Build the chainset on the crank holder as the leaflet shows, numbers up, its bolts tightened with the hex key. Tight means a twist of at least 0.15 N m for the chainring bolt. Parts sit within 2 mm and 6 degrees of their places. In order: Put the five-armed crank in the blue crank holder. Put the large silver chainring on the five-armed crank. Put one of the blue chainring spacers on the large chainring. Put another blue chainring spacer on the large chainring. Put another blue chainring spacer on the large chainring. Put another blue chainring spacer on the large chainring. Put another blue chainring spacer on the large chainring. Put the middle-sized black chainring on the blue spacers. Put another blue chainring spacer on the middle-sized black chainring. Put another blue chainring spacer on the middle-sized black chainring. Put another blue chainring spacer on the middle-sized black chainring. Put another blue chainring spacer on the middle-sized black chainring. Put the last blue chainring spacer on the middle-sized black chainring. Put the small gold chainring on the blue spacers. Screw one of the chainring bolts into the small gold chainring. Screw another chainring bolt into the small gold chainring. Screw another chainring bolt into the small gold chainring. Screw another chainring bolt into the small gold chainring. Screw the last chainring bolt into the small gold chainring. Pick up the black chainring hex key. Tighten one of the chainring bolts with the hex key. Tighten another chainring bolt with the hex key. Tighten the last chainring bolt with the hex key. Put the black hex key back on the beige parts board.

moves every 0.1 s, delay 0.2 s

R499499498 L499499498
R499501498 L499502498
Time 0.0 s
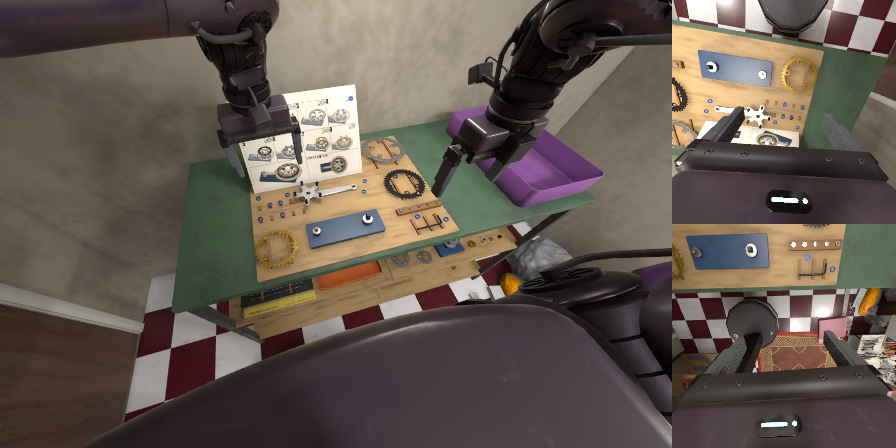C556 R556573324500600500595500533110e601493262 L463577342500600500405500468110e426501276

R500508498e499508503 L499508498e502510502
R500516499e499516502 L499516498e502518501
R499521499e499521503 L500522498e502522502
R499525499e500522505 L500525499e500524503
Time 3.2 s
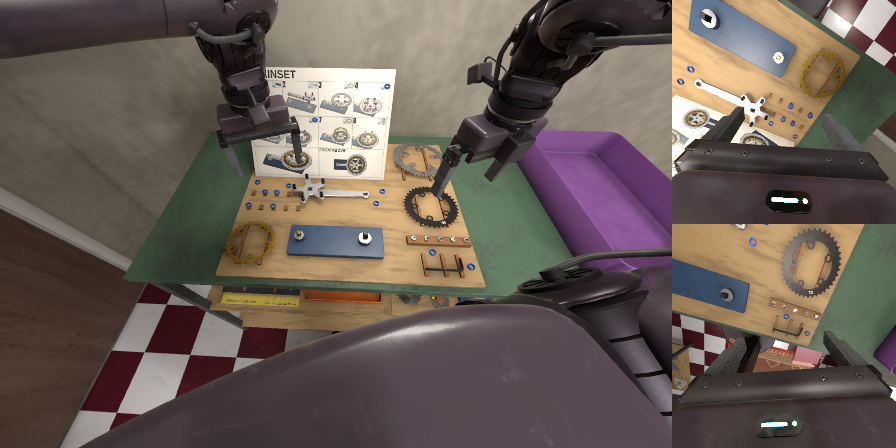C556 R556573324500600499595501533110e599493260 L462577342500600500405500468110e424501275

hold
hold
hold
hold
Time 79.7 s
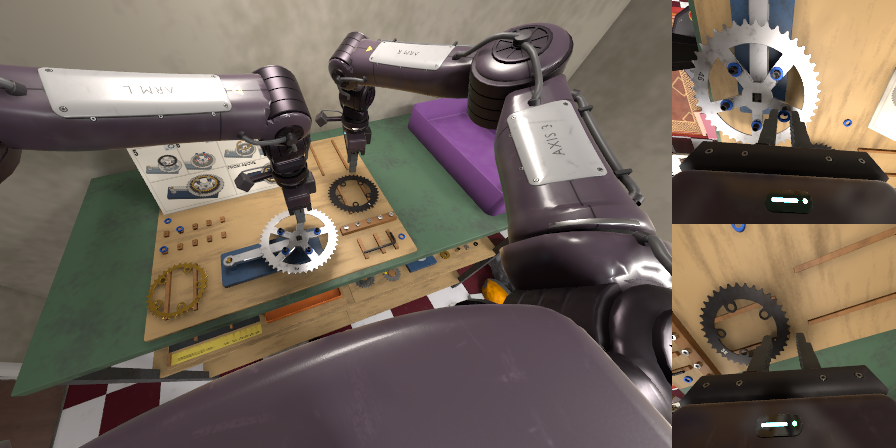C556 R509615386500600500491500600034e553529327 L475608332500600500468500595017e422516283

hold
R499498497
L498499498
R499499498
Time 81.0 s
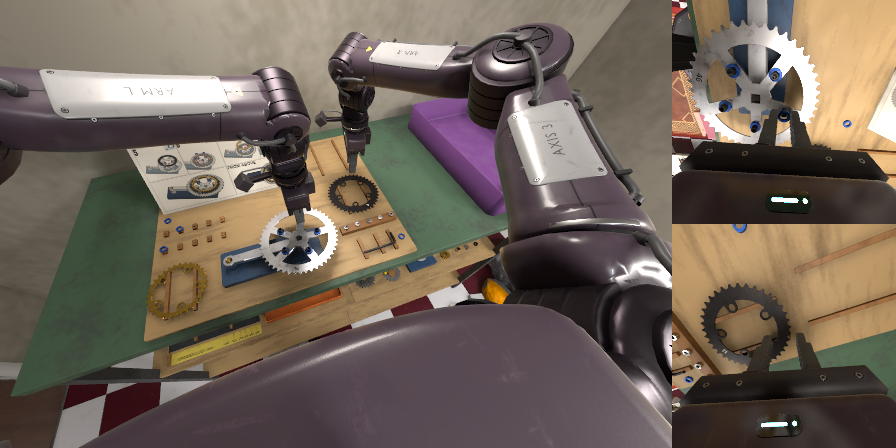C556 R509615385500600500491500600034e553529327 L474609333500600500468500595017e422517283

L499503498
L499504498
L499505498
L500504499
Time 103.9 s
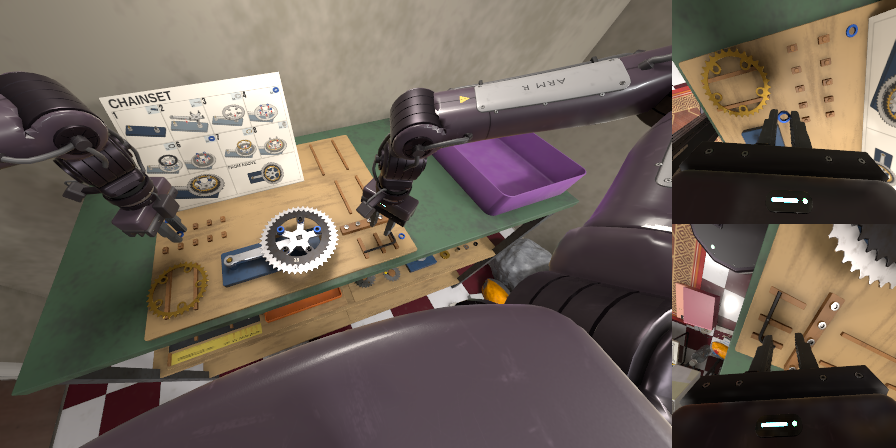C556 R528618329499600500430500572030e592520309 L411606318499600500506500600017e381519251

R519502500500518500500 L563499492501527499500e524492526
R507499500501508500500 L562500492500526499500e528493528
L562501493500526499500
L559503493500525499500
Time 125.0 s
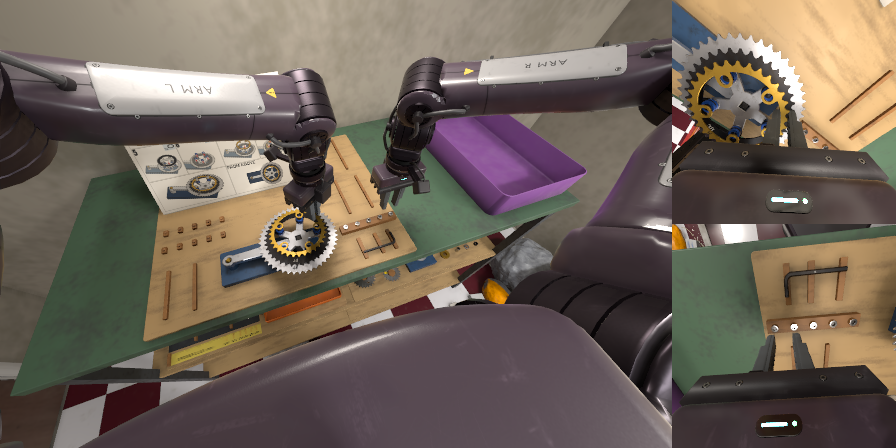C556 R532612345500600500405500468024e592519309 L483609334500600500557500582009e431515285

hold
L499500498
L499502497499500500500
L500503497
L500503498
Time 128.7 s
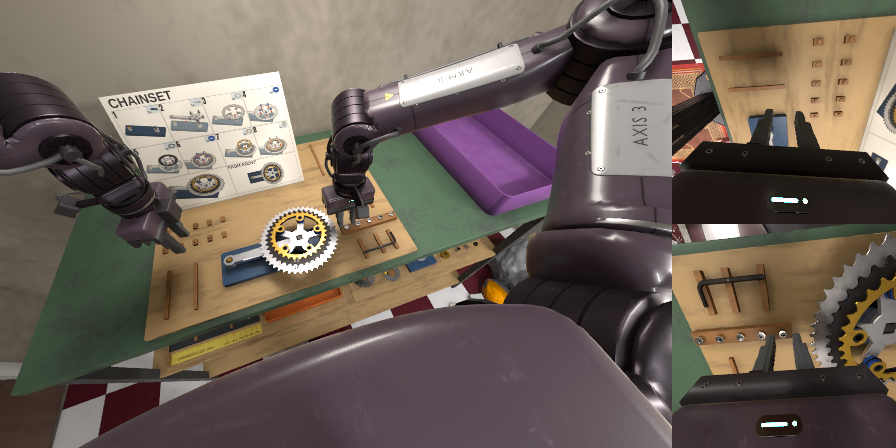C556 R504619335500600500405500467024e570518321 L410604311501600500479500598030e380516248

L490499495
L498499498
hold
hold
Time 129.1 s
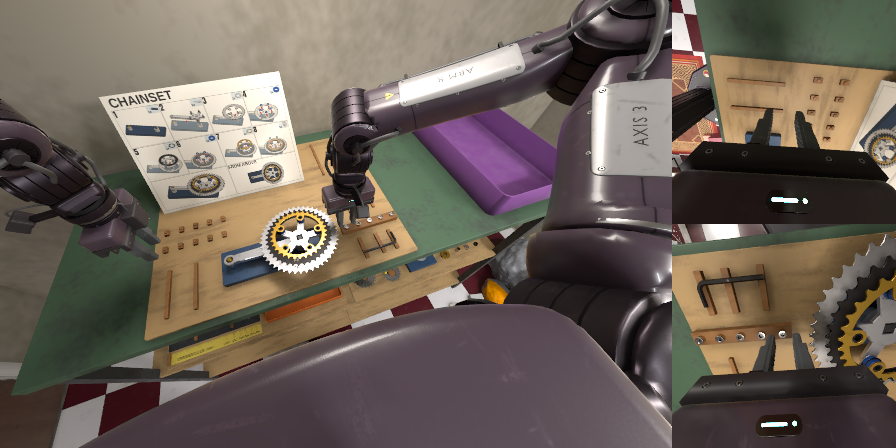C556 R504618335500600500405500468024e570518321 L400604307500600500468500595030e376519239

hold
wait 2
R502499499 L502499500500499500500
hold
hold
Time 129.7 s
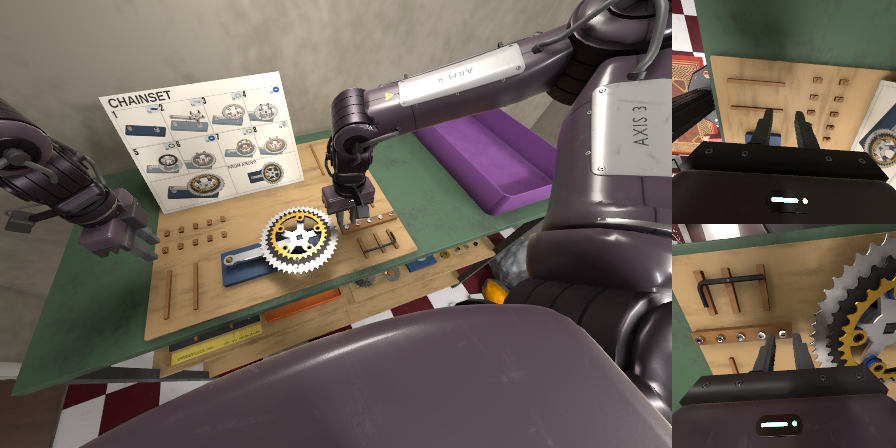C556 R504618335500600500405500467024e570518321 L400604307500600500468500595030e376519239

hold
R501507499
R501514499
R501514500
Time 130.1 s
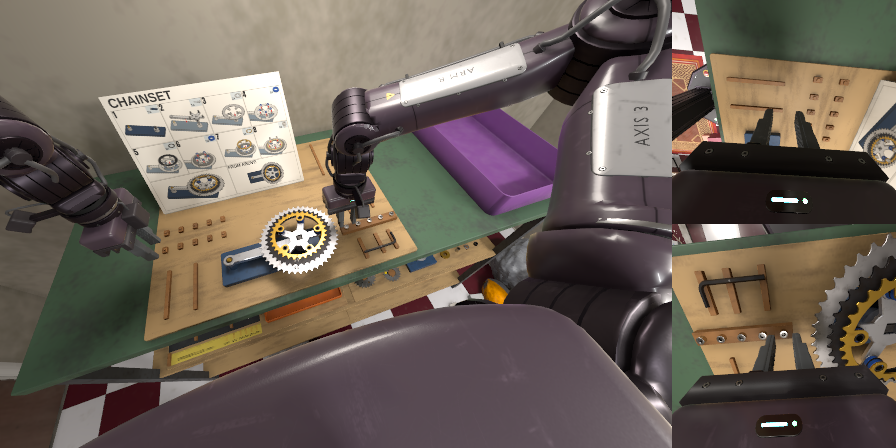C556 R504618335500600500405500467024e570518320 L400603307500600500467500595030e376519239

R501510500
R501506499
hold
hold
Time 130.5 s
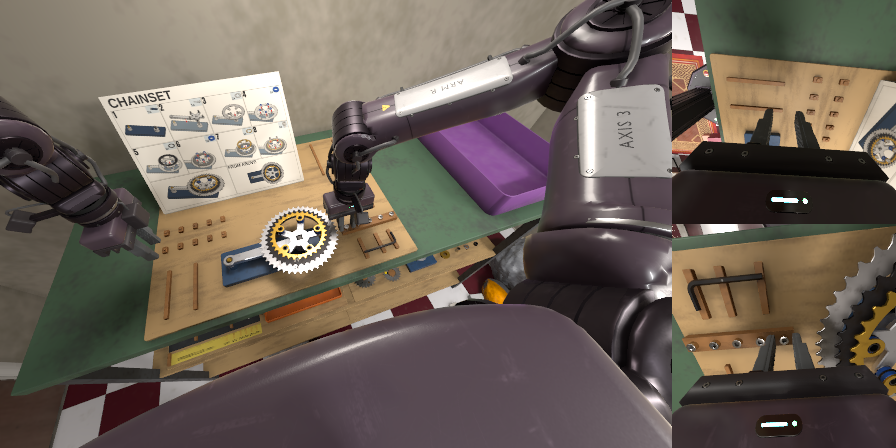C556 R504624335500600500405500467024e569521322 L400604307500600500467500595030e376519239

R501499499500500500484
hold
hold
hold
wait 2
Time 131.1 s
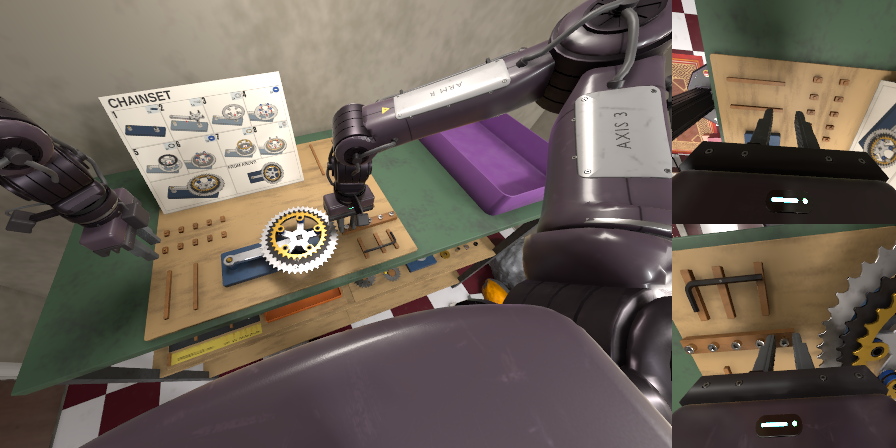C556 R504625335500600500405500467023e569521322 L400603307500600500467500594030e376519239

hold
hold
R500493499
R500483499e500489496
R500467499500499500500
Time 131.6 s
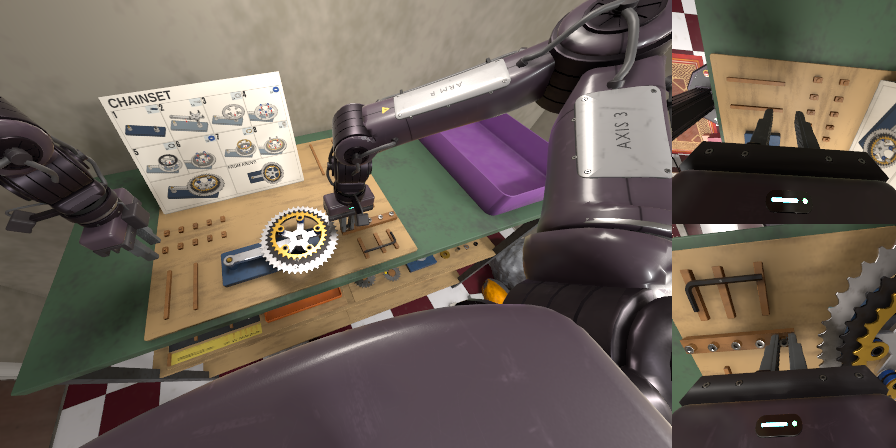C556 R505624335500600500405500467012e569521322 L400604307500600500467500594030e376519239

R500454498500496500500
R498457497500486500500
R495469496499474500500
R491484495499461499500e489485496
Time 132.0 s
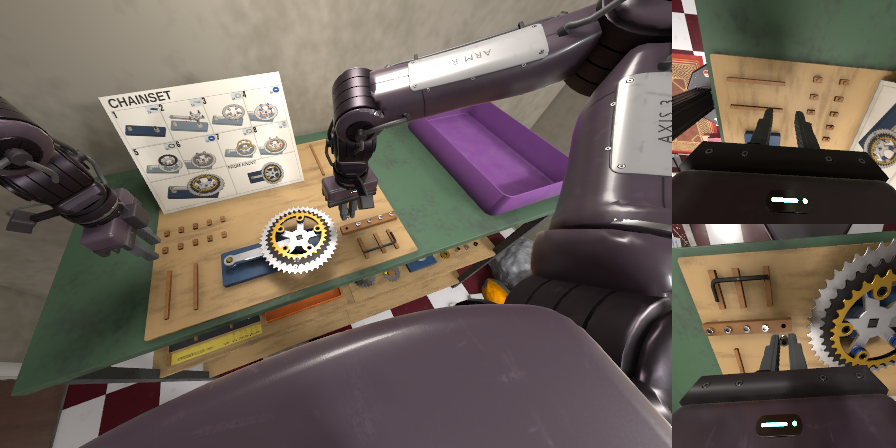C556 R504607335500600501409500458012e572512317 L400604307500600500467500595030e376519239

R488495494500451500500e485487498
R488499493500447500500e485490499
R489499492500446501500e486491498
R489499492500446501500e486491498
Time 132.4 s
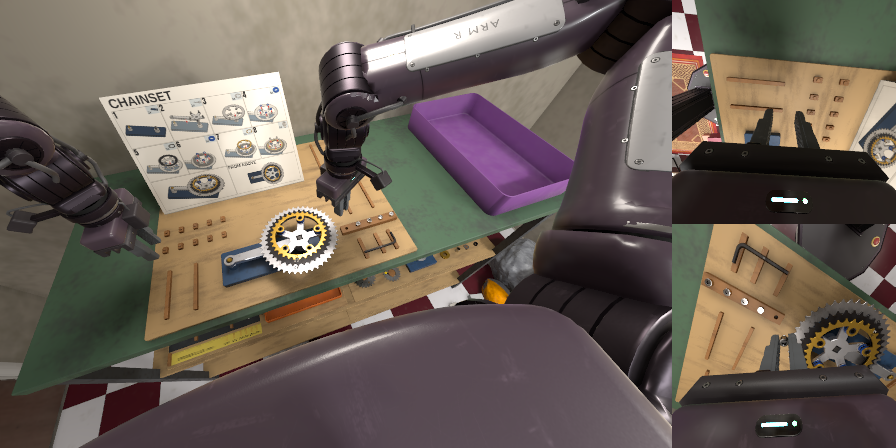C556 R500603333500600500449500414012e569508316 L400604307500600500467500595030e376519239

R489500492500447500500e484491498
R489500493500447500500e483491497
R488500493500446501500e484491496
R488502493500446501500e483491496
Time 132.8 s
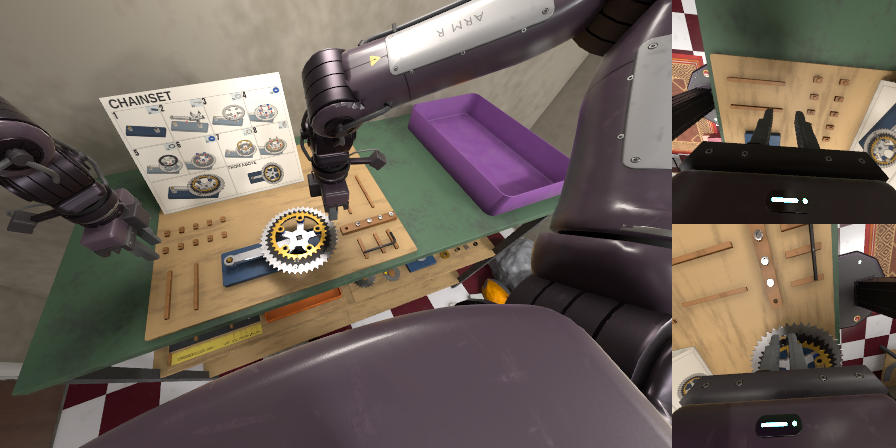C556 R494603330500600500529500404012e562503315 L400604307500600500467500594030e376519239

R489504493500447500500
R490505493500450500500
R490504493500454501500
R494502495500467501500
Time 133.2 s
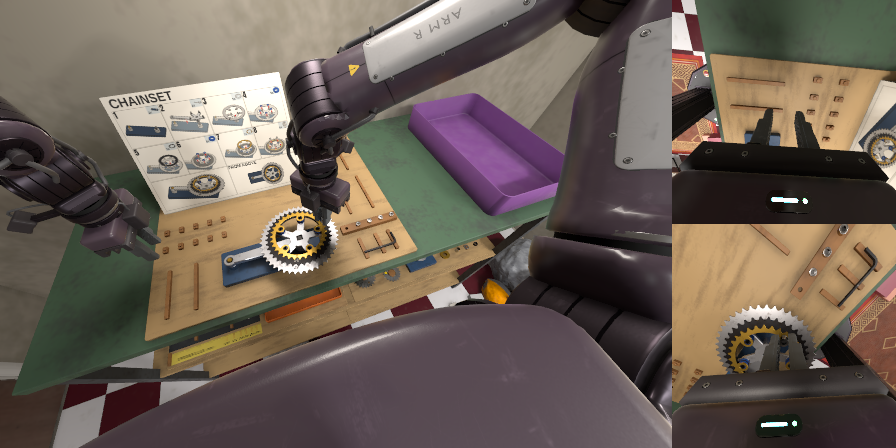C556 R489605327500600500590500457012e555499313 L400604307500600500467500594030e376519239

R498500497500482500500
R500499498500493500500
hold
R501500500500500500500
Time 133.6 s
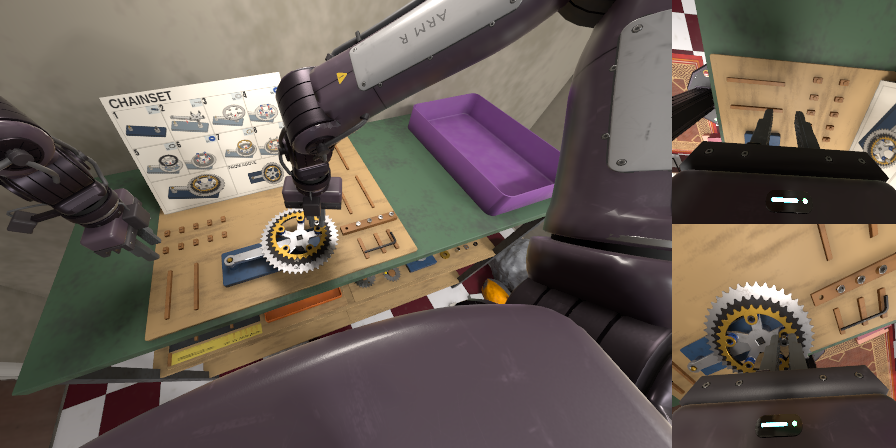C556 R486605325500600500600500498012e551497311 L400604307500600500467500595030e376519239

hold
R502500499500499500500
R502501498500495500500
R501503498500492500500
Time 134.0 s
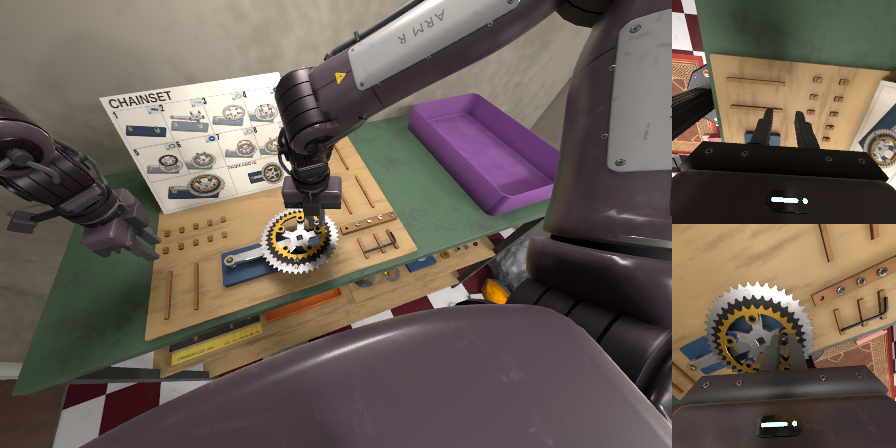C556 R486606325500600500600500499012e551497311 L400604307500600500467500595030e376519239

R501504499
R501505500500498500500
R501505499
R501504499
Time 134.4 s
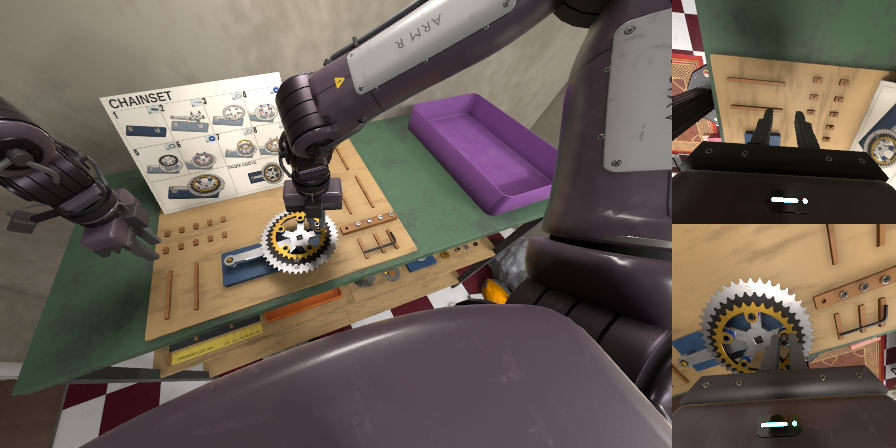C556 R486608325500600500600500507012e550498312 L400604307500600500467500594030e376519239

hold
hold
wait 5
R501499499500524501506
R501500499500549501500
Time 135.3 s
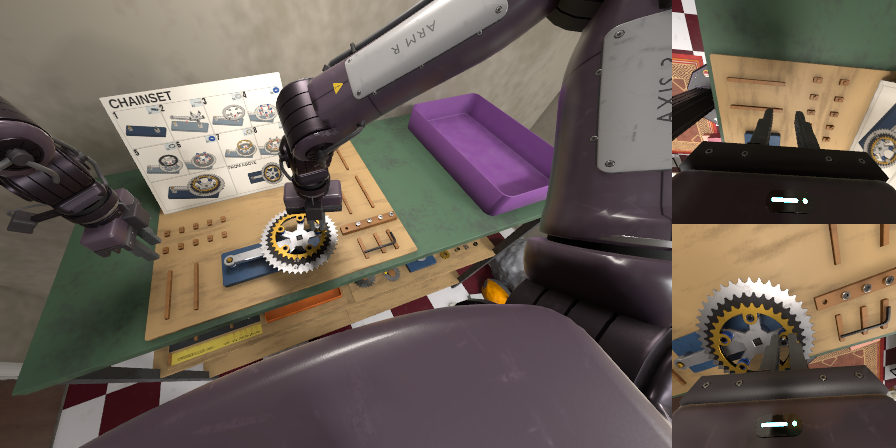C556 R486609325500600500600500507012e549498312 L400604307500600500467500594030e376519239

R500500499500556500500
R500500500500556500500
R500500500500556501500e503511507
R500500500500556500500
